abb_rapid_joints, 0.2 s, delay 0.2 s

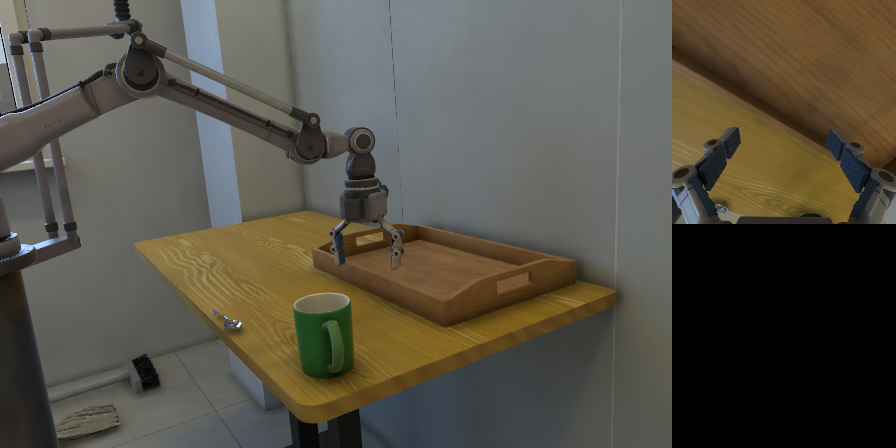R joints -31 68 119 0 90 135, 549 331 781, -1 0 -100, 97 -24 -1, 106. Camera 773 -634 1078, -27 94 -21, 96 26 -9
MoveAbsJ [-30.9,67.9,118.9,0.4,90.2,134.8], vmax, fine, tool0;
g_MoveTo 106.0;

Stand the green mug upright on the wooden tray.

MoveAbsJ [-23.9,56.6,123.5,2.5,89.0,124.5], vmax, fine, tool0;
